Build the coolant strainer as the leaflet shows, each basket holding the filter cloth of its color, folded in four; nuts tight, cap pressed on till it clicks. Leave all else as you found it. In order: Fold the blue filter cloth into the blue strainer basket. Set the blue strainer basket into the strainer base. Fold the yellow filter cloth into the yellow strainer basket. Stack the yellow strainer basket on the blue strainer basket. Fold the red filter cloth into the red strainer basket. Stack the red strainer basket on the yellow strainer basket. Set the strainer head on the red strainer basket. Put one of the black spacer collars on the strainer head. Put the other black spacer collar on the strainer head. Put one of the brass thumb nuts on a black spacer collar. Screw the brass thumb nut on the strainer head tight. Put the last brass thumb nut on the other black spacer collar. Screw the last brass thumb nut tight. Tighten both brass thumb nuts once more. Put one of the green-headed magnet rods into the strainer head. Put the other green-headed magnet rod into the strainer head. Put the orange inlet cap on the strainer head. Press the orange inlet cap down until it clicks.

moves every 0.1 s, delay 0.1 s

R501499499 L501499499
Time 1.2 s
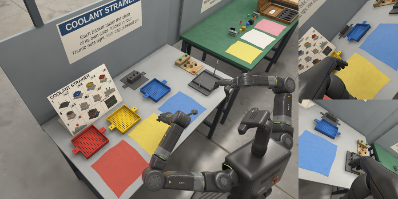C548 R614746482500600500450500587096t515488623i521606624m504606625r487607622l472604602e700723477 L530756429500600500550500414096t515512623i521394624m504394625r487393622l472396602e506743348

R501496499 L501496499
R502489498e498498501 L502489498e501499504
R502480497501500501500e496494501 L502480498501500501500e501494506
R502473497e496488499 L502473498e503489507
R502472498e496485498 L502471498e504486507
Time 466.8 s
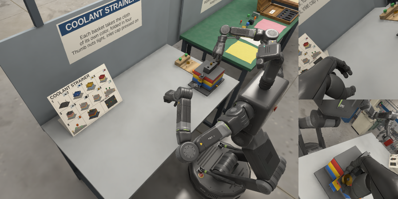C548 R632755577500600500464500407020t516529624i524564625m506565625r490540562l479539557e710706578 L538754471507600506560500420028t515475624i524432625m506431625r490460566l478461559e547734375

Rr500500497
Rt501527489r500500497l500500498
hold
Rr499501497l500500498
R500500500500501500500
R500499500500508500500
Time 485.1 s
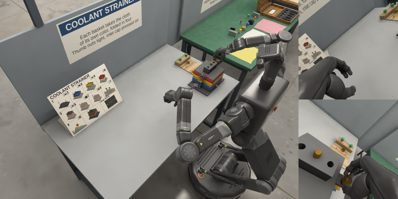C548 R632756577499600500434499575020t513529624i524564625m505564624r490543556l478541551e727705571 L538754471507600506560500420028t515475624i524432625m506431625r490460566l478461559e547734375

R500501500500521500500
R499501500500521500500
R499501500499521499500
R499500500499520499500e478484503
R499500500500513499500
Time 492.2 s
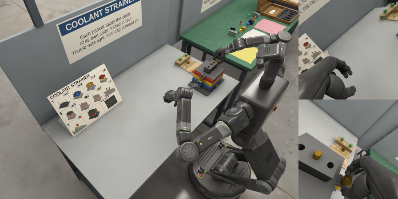C548 R632755577499600500432500574032t515523624i522571625m506570625r490542557l478540552e728706571 L538754471507600506560500420028t515475624i524432625m506431625r490460566l478461559e547734375

R500489500i501499500l500500503
R500493500r500500503l500500502
Rr500500502l500500502
Rr500500502
hold
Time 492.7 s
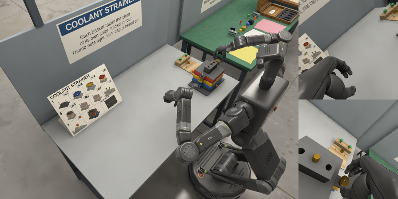C548 R632752577499600500432500574034t515522624i524571625m506571625r490541564l478539559e728706571 L538754471507600506560500420028t515475624i524432625m506431625r490460566l478461559e547734375

R500498501500499500500r500499501
R498493504500496500500r500499501
R495487508500493500500e500493498
R492487510500491500500e498493499
R491491510500490500500
R490496510500490500500
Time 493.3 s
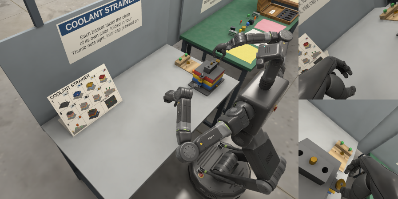C548 R631748579499600500427499568034t515522624i524571625m506571625r490540566l478539559e728704571 L538754471507600506560500420028t515475624i524432625m506431625r490460566l478461559e547734375

R489498510500490500500
R488499511500489500500
R488500511500488500500
R486500512500488500500
R485500513500487500500
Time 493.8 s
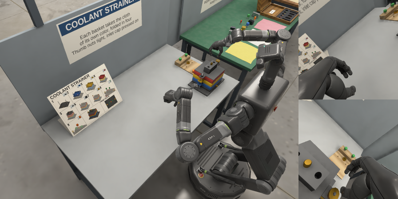C548 R625747585500600500415500553034t515522624i524571625m506571625r490540566l478539559e725703572 L538754471507600506560500420028t515475624i524432625m506431625r490460566l478461559e547734375

R484500514500487501500
R484500514500486501500
R483500514501485500500
R483501514501485500500
R482501515500485500500e480496505
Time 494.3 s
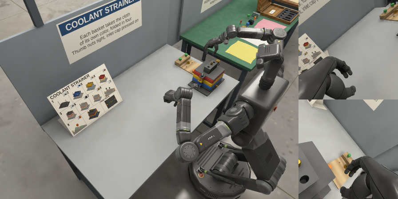C548 R617747591500600500405500532034t515522624i524571625m506571625r490540566l478539559e718702575 L538754471507600506560500420028t515475624i524432625m506431625r490460566l478461559e547734375

R482501515500484501500
R481500516500484501500
R481502516500484500500
R481504516501484500500
R479507515501484500500
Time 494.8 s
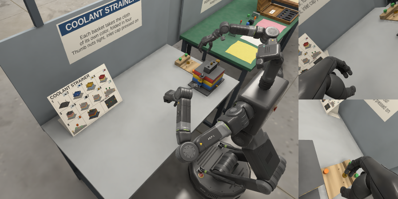C548 R608748599500600499400500506034t515522624i524571625m506571625r490540566l478539559e706702578 L538754471507600506560500420028t515475624i524432625m506431625r490460566l478461559e547734375

R479510514501484500500
R478513514501485500500
R479515514501485501500
R480517513501486501500e463512501
R482518511501486501500e463511499
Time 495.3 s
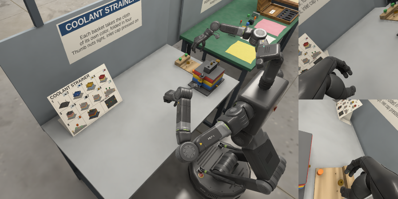C548 R597754607500600500402500479034t515522624i524571625m506571625r490540566l478539559e689708580 L538754471507600506560500420028t515475624i524432625m506431625r490460566l478461559e547734375

R484518510501487500500
R486518509501487500500
R489518508501488500500
R491519507501489501500
R493518506501491501500
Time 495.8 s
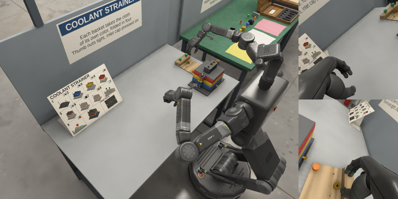C548 R589764612499600501410500457034t515522624i524571625m506571625r490540566l478539559e671715579 L538754471507600506560500420028t515475624i524432625m506431625r490460566l478461559e547734375

R495521505501492500500
R496523504501493500500
R497526503501494500500
R498524503501495501500
R499516502
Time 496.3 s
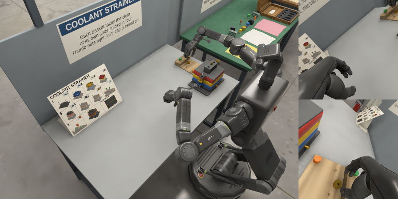C548 R586775615498600502416500445034t515522624i524571625m506571625r490540566l478539559e657723574 L538754471507600506560500420028t515475624i524432625m506431625r490460566l478461559e547734375

R500505500501499500500
hold
R502498500
hold
hold
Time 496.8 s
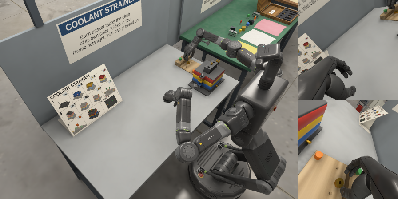C548 R585779615498600503418500443034t515522624i524571625m506571625r490540566l478539559e652726572 L538754471507600506560500420028t515475624i524432625m506431625r490460566l478461559e547734375

hold
hold
hold
R503498499
hold
hold
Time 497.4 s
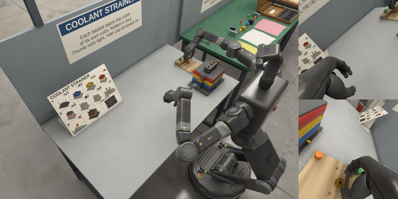C548 R585779615498600503418500443034t515522624i524571625m506571625r490540566l478539559e653726572 L538754471507600506560500420028t515475624i524432625m506431625r490460566l478461559e547734375

hold
hold
R501503499
R500507499
R500511499
R500511499
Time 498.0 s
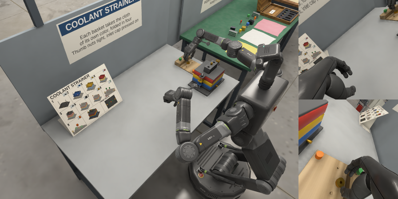C548 R585780615498600503418500443034t515522624i524571625m506571625r490540566l478539559e653726572 L538754471507600506560500420028t515475624i524432625m506431625r490460566l478461559e547734375

R501512499
R502513499
R502512500
R502509499
R501507498
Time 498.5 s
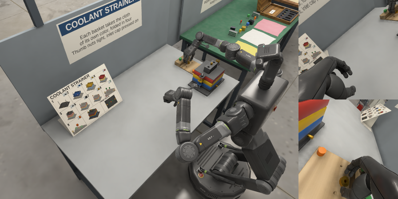C548 R585787615498600503418500443034t515522624i524571625m506571625r490540566l478539559e651730570 L538754471507600506560500420028t515475624i524432625m506431625r490460566l478461559e547734375

R502504499e492505495
R501502500e488503492
hold
hold
hold
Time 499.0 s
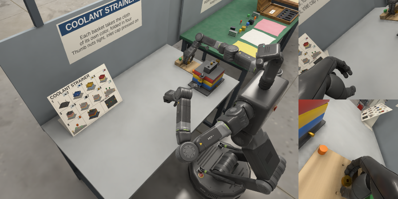C548 R585789615498600503418500443034t515522624i524571625m506571625r490540566l478539559e648732569 L538754471507600506560500420028t515475624i524432625m506431625r490460566l478461559e547733375

hold
hold
Rt500502500i500498500m501498500e495501497
Rt500504500i500495500m501495500
hold
Rt500504500i500495500m500495500
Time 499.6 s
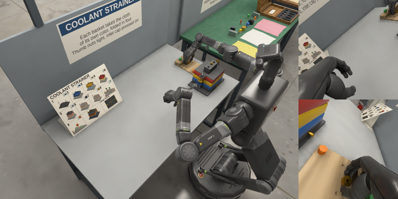C548 R585789615498600503418500443029t515524624i524568625m507568625r490540566l478539559e647732568 L538754471507600506560500420028t515475624i524432625m506431625r490460566l478461559e547734375

Rt500503500i500495500m500495500
Rt500499500i500495500m499500500
Ri500495500
Rt500501500i500499500m500498500
Rt501513497i499496498m500493498r500500499l500500499
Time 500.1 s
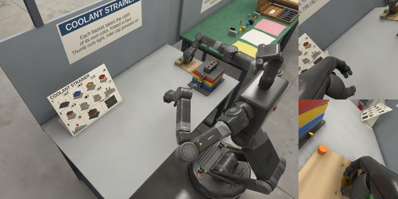C548 R585789615498600503418500443025t515524624i524563626m506566625r490540566l478539559e647732568 L538754471507600506560500420028t515475624i524432625m506431625r490460566l478461559e547734375

Rt502524493i498491497m500488496r500500497l501500497
Rt503530490i498487495m499486494
Rt502527491r500500497
Rt502527491m499485494r500500497l501500498
Rl500500498e504500502
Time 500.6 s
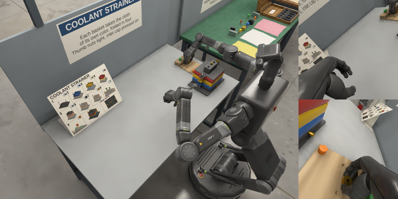C548 R585789615498600503418500443020t516528624i524562625m506564625r490540562l479539556e647732568 L538754471507600506560500420028t515475624i524432625m506431625r490460566l478461559e547734375

Rr500500497l500500498
R502499499r500500497l500500498
hold
Rt501527490r500501498l500501498
hold
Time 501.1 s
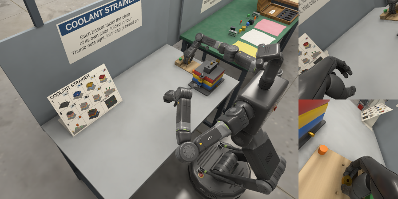C548 R585789615498600503418500443019t516528624i524562625m505564625r491540559l479539553e649732569 L538754471507600506560500420028t515475624i524432625m506431625r490460566l478461559e547733375

hold
Rr499501499l500501499
hold
R501497500
R501495500r500501499l500501499
R501492500
R502489500
R502485499
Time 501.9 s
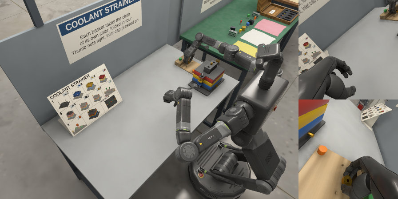C548 R585788615498600503418500443019t516528624i524562625m505564626r490542556l478542551e649731569 L538754471507600506560500420028t515475624i524432625m506431625r490460566l478461559e547733375

R502482499
R502479499
R503476498
R503471498e509483506
R502469498e504481504
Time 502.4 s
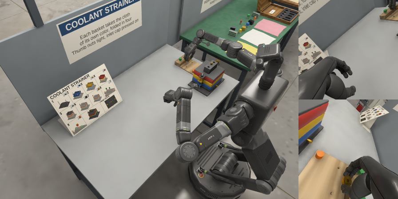C548 R586780615498600503418500443019t516528624i524562625m505564626r490542556l478542551e655727573 L538754471507600506560500420028t515475624i524432625m506431625r490460566l478461559e547733375

R502467499
R502470498t500526490m500485493r500501500
R502479499
R502491499
hold
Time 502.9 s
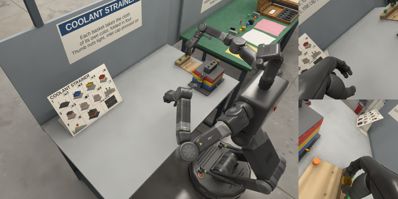C548 R586766614498600503418500443019t515528624i524562625m505564626r490542556l478542551e658719574 L538754471507600506560500420028t515475624i524432625m506431625r490460566l478461559e547733375

hold
R501489496500498500500
R501480492500497500500
R501473488500497501500
R502475487500497500500
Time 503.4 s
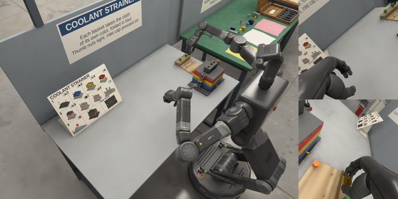C548 R586761612498600503419500441019t515528624i524562625m505564626r490543556l478542551e658717574 L538754471507600506560500420028t515475624i524432625m506431625r490460566l478461559e547733375

R502476485500497500500
R501479483500496500500
R500481481500493501500
R499483478500490500500
R497484473500488500500e500491498
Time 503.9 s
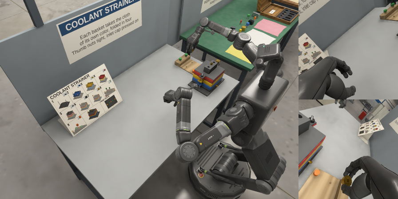C548 R586751604497600503424500435019t515528624i524562625m505564626r490543556l478542551e664712576 L538754471507600506560500420028t515475624i524432625m506431625r490460566l478461559e547733375

R496484468500487500500e500490498
R495485464500486501500e499490499
R495485461500486501500
R495488459500485500500
R496489459500485500500
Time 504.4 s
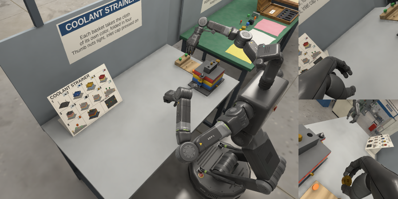C548 R583744588496600503441500419019t515528624i524562625m505564626r490543556l478542551e664708575 L538755471507600506560500420028t515475624i524432625m506431625r490460566l478461559e547734375

R498492460500484501500
R501496463500484501500
R503498464499483501500
R505499465499482500500e494500498
R505498466500482501500e495497497
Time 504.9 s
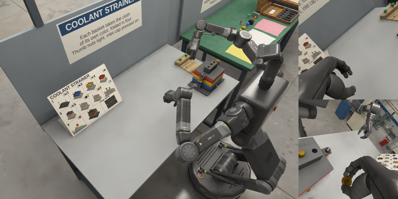C548 R582741569494600502466500406019t515528624i524562625m505564626r490543556l478542551e662707575 L538754471507600506560500420028t515475624i524432625m506431625r490460566l478461559e547734375

R506499467500482501500 Le500499500
R508498469500483501500e496498498
R510503473500484500500
R511496477500485501500
R513499479499485500500
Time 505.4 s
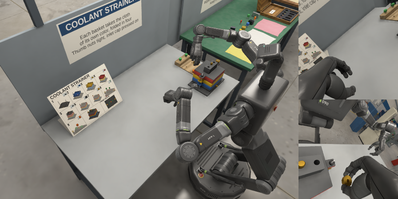C548 R585741553493600501495500400019t515528624i524562625m505564626r490543556l478542551e661707574 L538754471507600506560500420028t515475624i524432625m506431625r490460566l478461559e547733375

R515500482499486500500
R515501485500486500500
R515502487500487500500
R515503489500488500500
R514504490500489501500e504501502
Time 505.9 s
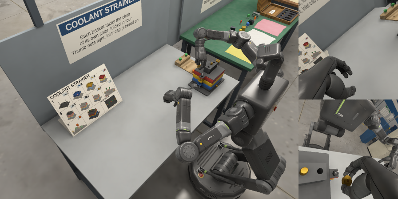C548 R591742545493600499519500402019t515528624i524562625m505564626r490543556l478542551e660708574 L538754471507600506560500420028t515475624i524432625m506431625r490460566l478461559e547733375

R513505490500489501500e503499501
R513506490499489500500
R512505491499490500500
R509504494
R504500498500498500500
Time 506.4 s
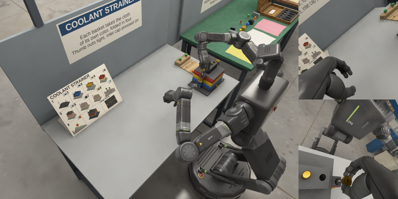C548 R597745540492600497536500407019t515528624i524562625m505564626r490543556l478542551e662709575 L538754471507600506560500420028t515475624i524432625m506431625r490460566l478461559e547733375

hold
Rt500526490i498488496m500484492
hold
R502500500
R502502499
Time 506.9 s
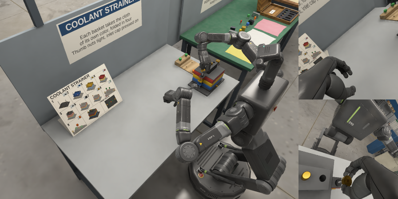C548 R597745540493600497537500407019t515528624i524561625m506564625r490543556l478542551e662709575 L538754471507600506560500420028t515475624i524432625m506431625r490460566l478461559e547733375

R502505499
R502506499
R502506500
R502506500
R502505500
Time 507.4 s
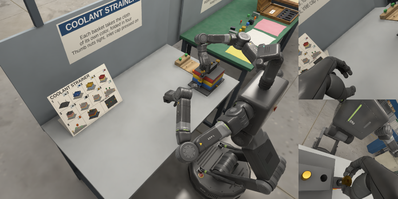C548 R597748540493600497537500407019t514528624i524561625m506564625r490543556l478542551e662711575 L538754471507600506560500420028t515475624i524432625m506431625r490460566l478461559e547733375

R502504500
R502502500
R502502500
R501503500
R501504500t502527491i498490497
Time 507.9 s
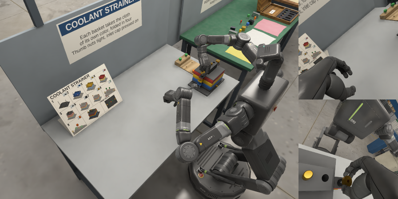C548 R597750539493600497537500407019t514528624i524561625m506564625r490543556l478542551e662712575 L538754471507600506560500420028t515475624i524432625m506431625r490460566l478461559e547733375

R501504500
R501502500
R501501500
hold
hold
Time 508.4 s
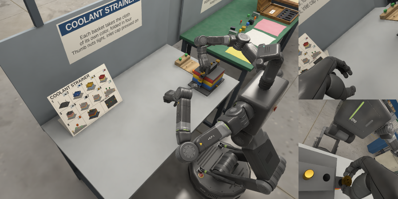C548 R597752539493600497537500407020t515528624i524561625m506564625r490543556l478542551e662713576 L538754471507600506560500420028t515475624i524432625m506431625r490460566l478461559e547733375

hold
R501501500
R501502500
R501503500
R501502500
R501502500
R501502501
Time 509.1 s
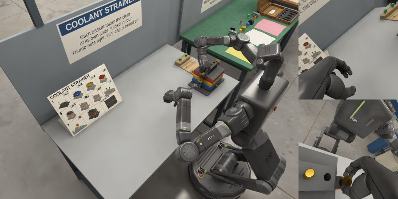C548 R597753539493600497537500407020t515528624i524561625m506564625r490543556l478542551e662714576 L538754471507600506560500420028t515475624i524432625m506431625r490460566l478461559e547733375

hold
hold
hold
hold
R501500500500508500500
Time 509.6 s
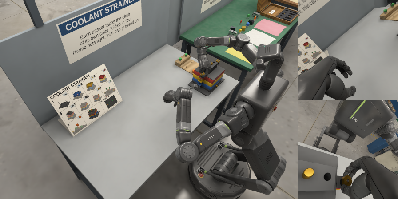C548 R597754539493600497537500407019t515528624i524561625m506564625r490543556l478542551e662714576 L538754471507600506560500420028t515475624i524432625m506431625r490460566l478461559e547733375

R501500500500515500500t502527490i498488496e514498505
R501500500500520501500
R501500500500520501500
R501500500500521500500
R501500499500520500500e517496504
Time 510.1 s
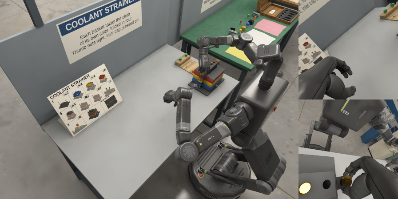C548 R597754539492600499514500401019t515528624i524561625m506564625r490543556l478542551e668713578 L538754471507600506560500420028t515475624i524432625m506431625r490460566l478461559e546734375

R501500499500521500500
R501500499500520501500
R501500499500520501500
R501500499500520500500
R501500499499521500500
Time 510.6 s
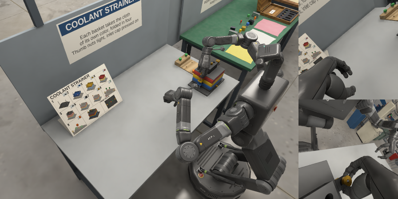C548 R597754539492600502480500402019t515528624i524561625m506564625r490543556l478542551e677712580 L538754471507600506560500420028t515475624i524432625m506431625r490460566l478461559e547733375

R501500499499520500500e518493502
R501500499500520501500
R501500499500520500500
R501500499500520500500
R501500499500520500500
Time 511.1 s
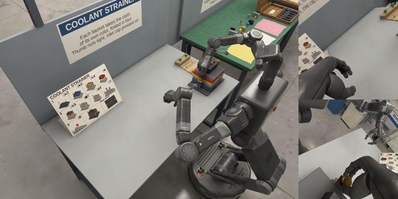C548 R597754539493600504447500415019t514528624i524561625m506564625r490543556l478542551e684709580 L538754471507600506560500420028t515475624i524432625m506431625r490460566l478461559e546734375

R501500499500520500500t504527490
R501500499500520500500
R501500499500520500500e509487498
R501500499500519501500
R501500499500513501500
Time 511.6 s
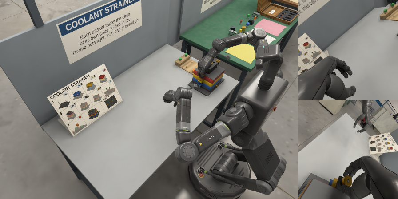C548 R597754538495600506422500438019t514528624i524561625m506564625r490543556l478542551e689705580 L538754471507600506560500420028t515475624i524432625m506431625r490460566l478461559e546734375

hold
hold
hold
R501500499500508499500
R501500499500515499500
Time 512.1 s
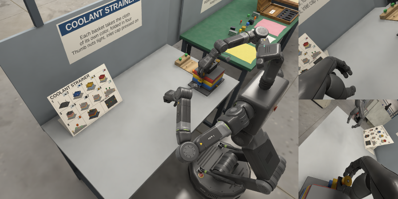C548 R597754538495600506415499447019t514528624i524560625m506564625r490543556l478542551e691703579 L538754471507600506560500420028t515475624i524432625m506431625r490460566l478461559e547733375

R501500499500520500500
R501501499500520500500e500486496
R501500499500521500500t505527490
R501500499501521500500
R500500499501520500500
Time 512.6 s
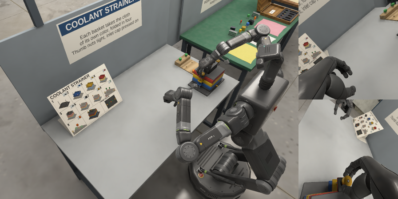C548 R597754538498600507403499475019t514528624i524561625m506564625r490543556l478542551e690697578 L538754471507600506560500420028t515475624i524432625m506431625r490460566l478461559e547733375

R500500499500520500500
R501500499500520500500
R501500499500521500500e487488494
R500501499500521500500
R500501499500521500500
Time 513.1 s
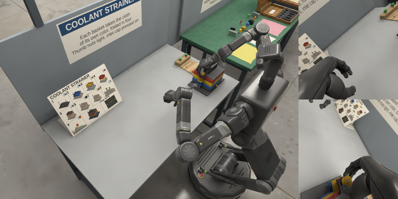C548 R596754538500600508400499510019t515528624i524561625m506564625r490543556l478542551e686692576 L538754471507600506560500420028t515475624i524432625m506431625r490460566l478461559e547733375

R500500499500521499500
R500500499500520499500
R500500499500520499500
R501500499500520500500
R500500499501521500500e479489490
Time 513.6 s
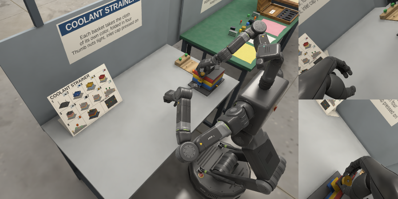C548 R596754539503600507410500543019t515528624i524561625m506564625r490543556l478542551e678688573 L538754471507600506560500420028t515475624i524432625m506431625r490460566l478461559e547733375

R500500499501521500500
R500500499500521499500
R500500499500519500500
R501500499500513500500
hold
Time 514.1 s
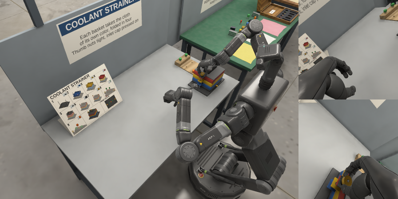C548 R596754539505600506430499571019t515528624i524561625m506564625r490543556l478542551e669684568 L538754471507600506560500420028t515475624i524432625m506431625r490460566l478461559e547733375

hold
hold
R501500499500501499500
R500500499500507499500
R500500499500515499500e485494491
